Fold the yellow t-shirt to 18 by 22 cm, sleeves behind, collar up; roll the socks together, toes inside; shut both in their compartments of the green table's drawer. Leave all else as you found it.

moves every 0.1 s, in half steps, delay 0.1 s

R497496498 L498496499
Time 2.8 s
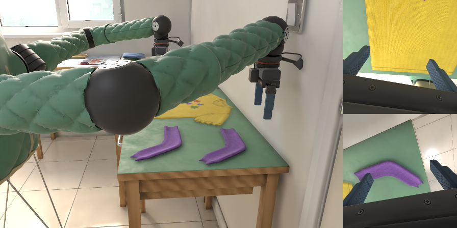C520 R567571451500600500494500400110e479531361 L491575588500600500494500400110e386539657

L498496496
hold
L499496495 B500502500
L501496494 B499503501
L502498492 B499503501
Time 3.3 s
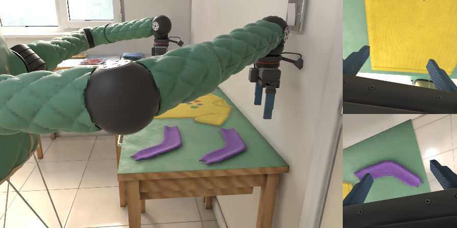C520 R567570452500600500494500400110e480531361 L491575587500600500494500400110e387539657

L500498488 B499503501
L502496485 B498504501
L503496483 B498505501
L503496483 B498506501
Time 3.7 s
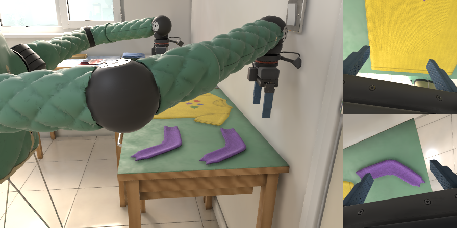C520 R567571454500600500494500400110e479531363 L491575587500600500495500400110e387538658

L504496481500502500500 B498507501
R498498499 L504496481 B498508502
L506496478 B497508502
L505496475 B497508502
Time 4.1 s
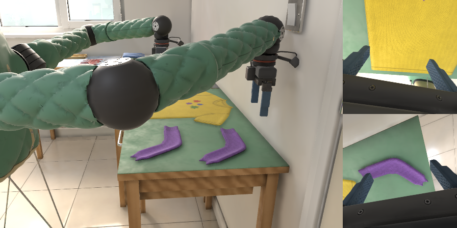C520 R566571458500600500495500400110e479531366 L491575587500600500494500400110e389536660

L505494473 B497509502
L507496472500502500500 B497510502
L509498473 B497511502
L508496470 B496511503
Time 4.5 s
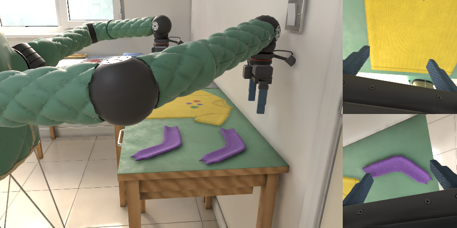C520 R565571463500600500495500400110e478531372 L491575587499600500494500400110e391532663

L508496470 B496512503
R497496498 L509494466501502498500e534472485 B496513503
L509496466e535470484 B496513503
L510496464 B496513503
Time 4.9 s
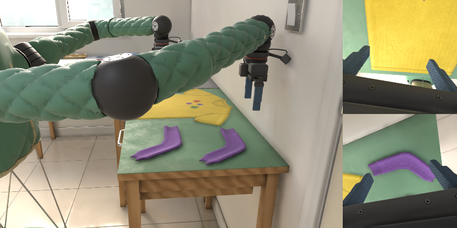C520 R564570469500600500496500400110e478531377 L491575587500600500494500400110e393529666

L511498462 B495514503
L512496460500502500500 B495514503
L511496462 B495514503
L512496460 B495515504
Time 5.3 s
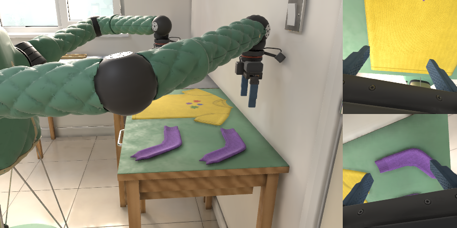C520 R562571477500600500497500400110e477531384 L491575587500600501494501400110e395524669

L513496459498502499500 B495516504
L513496459e541474478 B495516503
L512496456500502500500e546470474 B495516503
L512496456e546474474 B495516504
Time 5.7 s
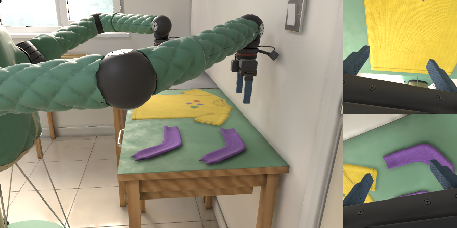C520 R560571486500600500498500400110e476531392 L491575587500600500494500400110e398520673

L512496456500502500500e546480474 B495516504
L513496454e546480474 B494517504
L513496454e547480472 B494518504
L511498458500502500500e547482472 B495517504
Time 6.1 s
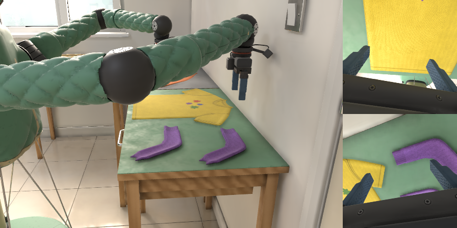C520 R558571496500600500499500400110e475531403 L491575586500600500494500400110e402513677

L513496454e548482470 B495517504
L515496451500502500500e549482469 B494517504
L514496453e546484469 B494518504
L513496454498502499500e544486468 B494518504
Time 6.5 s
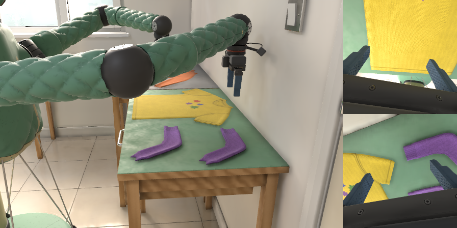C520 R556571505500600500500500400110e474531409 L491575586500600500494500400110e405510679

L513496454 B494518504
L513498454500502500500 B494517504
L513496454 B495517504
L513498454501502498500 B495517504
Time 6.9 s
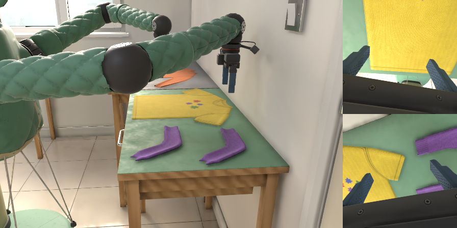C520 R553571515500600500501500400110e473531418 L491575586500600500494500400110e408507681

L515496455 B494517503
L513496454500502500500e545488464 B494517504
L512494456e543486463 B495517504
L512496456500502500500e542490464 B495517504
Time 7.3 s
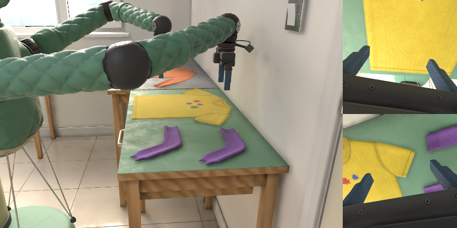C520 R551570526500600500503500400110e471531429 L491575586500600500494500400110e412503684

L514498457e542494464 B495517503
L513498459e541496466 B495516504
L511496458500502500500e541496466 B495515504
L511496458e537496469 B495515503
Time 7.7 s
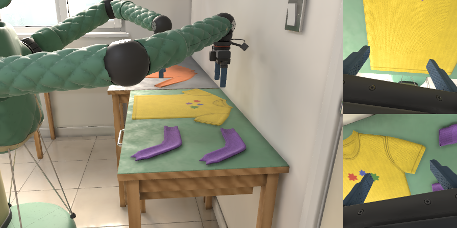C520 R548571535500600500504500400110e470530437 L491575586500600500494500400110e414500685

L511496458 B495515503
L511498462 B495515503
L511496462498502499500 B495514504
L510496464 B495513503
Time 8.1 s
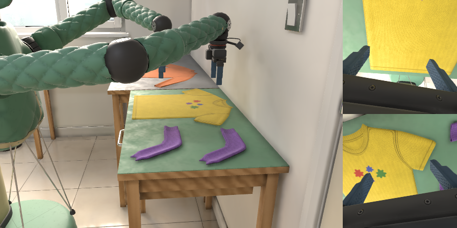C520 R546571543500600500505500400110e468530445 L491575586499600500494500400110e416499686

L510496464501502498500 B496513503
L510498464 B496513503
L510498467e531498467 B496513503
L508498470e529500471 B496512502
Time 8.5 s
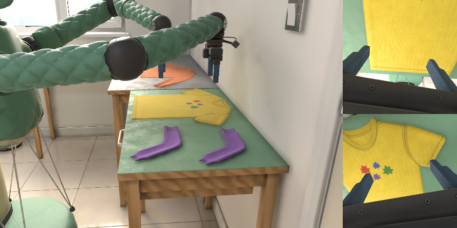C520 R544571551500600500506500400110e467530451 L491575586500600500494500400110e418498687

L508494470500502500500e528502472 B496511502
L507496472e528504472 B497510503
L507496472 B497510503
L507498476 B497509502
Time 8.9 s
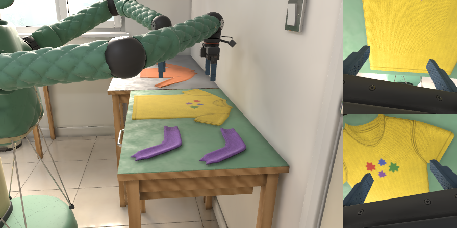C520 R542571556500600500506500400110e466530455 L491575586500600500494500400110e418497687

L504498477 B497508501
L504496477500502500500 B498508502
L503496479 B498508502
L503498483 B498507501
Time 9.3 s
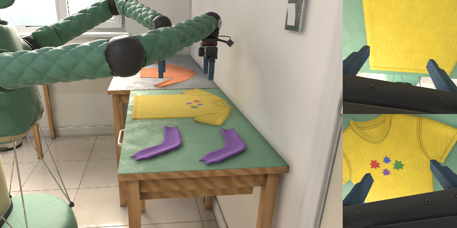C520 R541571561500600500507500400110e465530460 L491575586500600500494500400110e419496688

L503498483 B498506501
L502496485 B498505501
L503496488 B498504501
L502496489 B499503501
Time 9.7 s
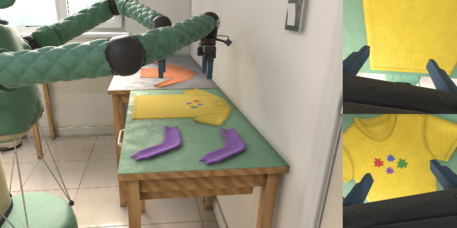C520 R540571564500600500507500400110e464530463 L490575586500600500494500400110e420496688

L501496491 B499503501
L501498494
L500498496
hold
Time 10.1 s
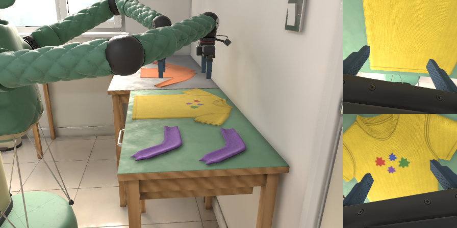C520 R539571566500600500507500400110e464530464 L491575586500600500494500400110e420496688

hold
hold
hold
R504502514499500497491 L486500504500498500491
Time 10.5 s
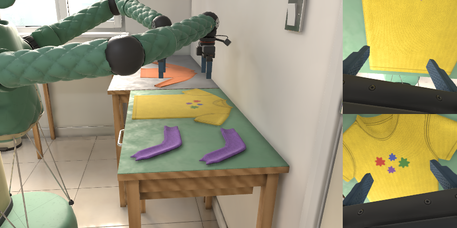C520 R539571566500600500507500400110e464530464 L491575586500600500494500400110e420496688

R510506529500500496482 L474506505500496500482
R516510547502500492500 L462510510500496500500
R520512556502498489491 L455510513500494500491
R523516563500498488500 L450512514500492500500e485506521
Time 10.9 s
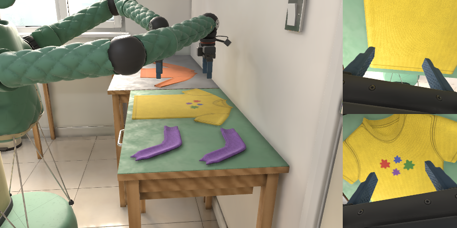C520 R541572571502600500507500400092e465531470 L486576587500600500496500400092e418497691

R525518568502500489491 L447514515500492500491
R526518562502500489500e506514576 L448516513500494500500
R527520560502500489491e503514574 L449518512500494500491
R523520551502500489500 L455518508500494500500
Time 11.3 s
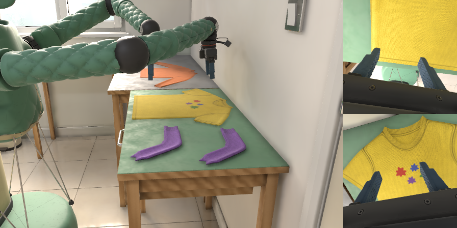C520 R548577586510599501508500400065e467532485 L475580591500600500501500400065e412497698

R520524544502500489497 L459520506500494500496
R517528534501500491500 L467522504
R515532525501500494496 L473526503500496500497
R514536520501500494500 L476530502
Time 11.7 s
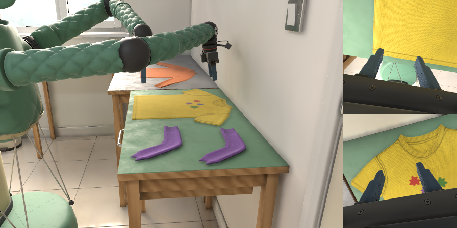C520 R552582595516599501508500400062e467535492 L468584592500600500505500400061e410499700

R513540517500500496496 L476534502500498500496e508518502
R511540516500500496500 L478534501500498500500e509516501
R510540515500500496496 L481534500500498500496
R507532511 L484528500500498500500
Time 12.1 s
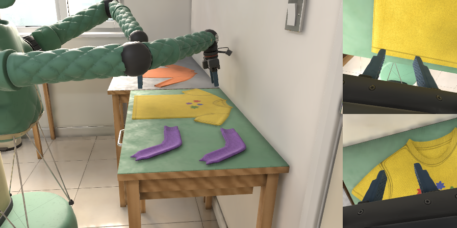C520 R555592599519598501508500400049e467541498 L463593593500600500507500400050e410501702

R505524508 L487520499500498500500
R501512503501500498500 L492510498
hold
R498496499
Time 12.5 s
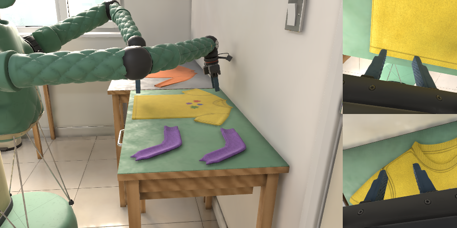C520 R556597601520598501508500400050e467543499 L461597593500600500508500400050e411503702

hold
hold
hold
R498496496 L497496498
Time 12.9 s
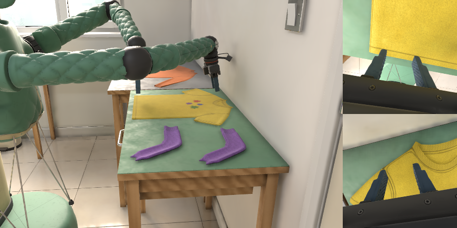C520 R557597601521598502508500400050e468543499 L461597593500600500508500400050e411503702

R496494495 L497494498
hold
hold
hold
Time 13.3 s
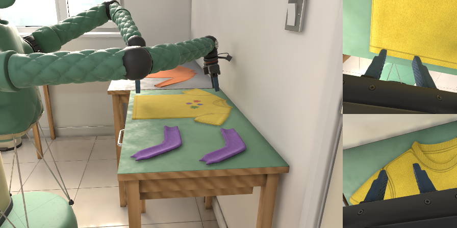C520 R556596601521598502508500400050e468543499 L461596593500600500508500400050e411503702

R498502496 L498504496
R498510496e498514515 L496512495
R499518495e500516519 L494520494
R499520495e500520516 L494522494
R499520495e500524516 L493522496
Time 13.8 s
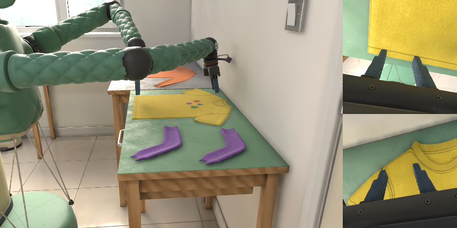C520 R556599601521598502508500400050e468544498 L461600593500600500508500400050e412505702

R498518496e500522519 L495520497
R497516498 L495518497
R497514498 L498514496
R499512497 L498512496
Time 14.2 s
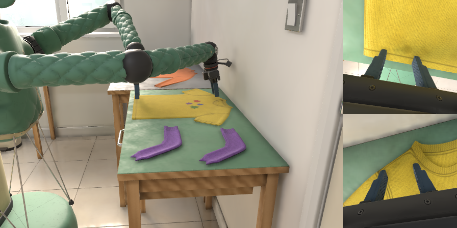C520 R556603600521598502508500400050e468545498 L460604592500600500508500400050e413506701

R499510497 L497512498
R498508499 L497510498
R497506498 L498506499
L498506499
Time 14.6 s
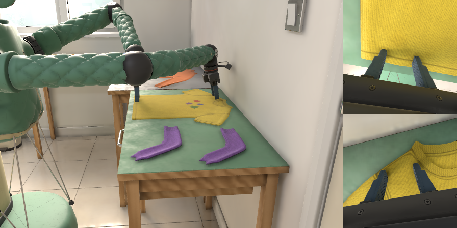C520 R557606600521598502508500400050e468547498 L460607592500600500508500400050e414507701

hold
R498504499
hold
R498504499500500500493 L498506499500500500493
hold
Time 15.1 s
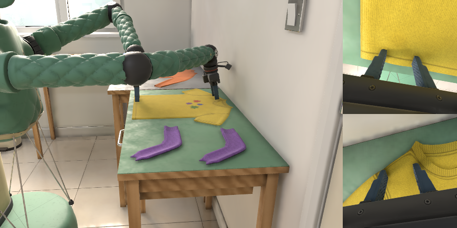C520 R556606600521598502508500400049e468547498 L460607592500600500508500400050e414507701

hold
hold
R497504498500500500493 L497506498500500500493
hold
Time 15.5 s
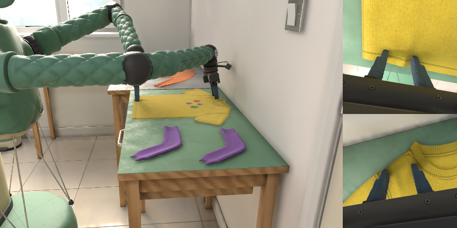C520 R556606600521598502508500400043e468547498 L460607592500600500508500400044e414507701

R498504499500500500493 L497506498500500500492
hold
R498504499500500500492 L498506499500500500492
hold
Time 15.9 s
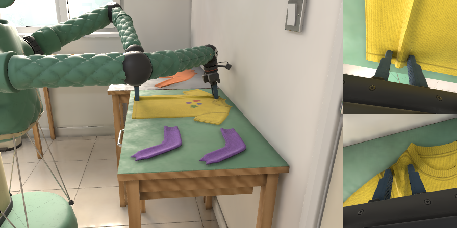C520 R556606600521598501508500400022e468547498 L460607592500600500508500400023e414507701

R497504498500500500493 L498506499500500500492
hold
R499504497500500500492 L498506499500500500492
R498504499500500500492 L498506499500500500492
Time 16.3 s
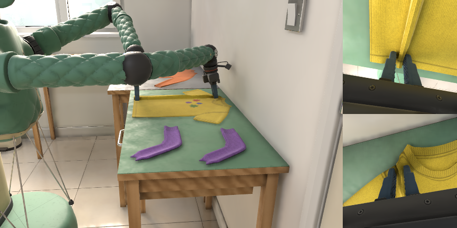C520 R556606600521598501508500400016e468547498 L460607592500600500508500400015e414507701

hold
hold
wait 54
R498492496 L497494498
R498480496 L498482496e501494494
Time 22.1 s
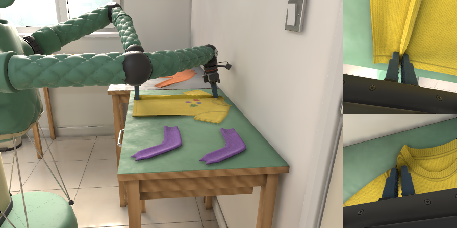C520 R556606600521598501508500400007e468547499 L460607592500600500508500400006e414508701

R498466496 L498468496500500500495
R496454495 L496456495
R497446494e499482518 L496450495
R499444495e498480520 L499446495
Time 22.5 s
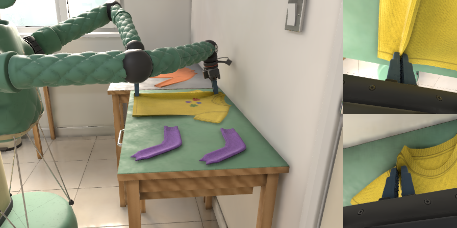C520 R556600600521598501508500400007e468545498 L460600592500600500508500400003e413505701

R499444495e498482520 L500446496
R499446495e498484520 L500444496
R500442493 L498444496502502501500
R500438488502502501500 L498440499e492482498
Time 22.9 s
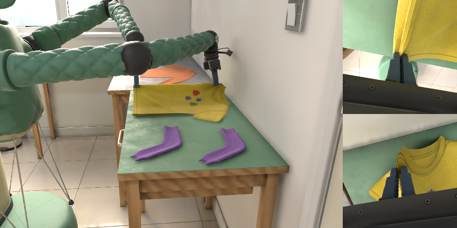C520 R557587599521598501508500400007e467537497 L460588591500600500508500400003e409499702

R501436482502506501500 L499436502502506501500e491484499
R501432475501508498500 L502432504500508500500e487484502
R501430470501512498500 L502430508502512501500
R503428467502514501500 L503428511503514499500
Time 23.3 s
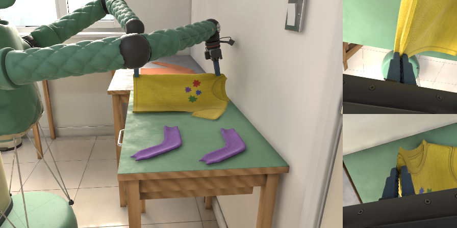C520 R557574595521598501502501400007e466530494 L460574593500600500502500400003e405494702

R505428464502514501500 L504428514503516499500
R505428461503516499500e496474500 L504430516503516499500e485488505
R503428455503518499500e495470497 L508430518502518501500e489488503
R502430457503518499500 L510432518503518499500e492492502
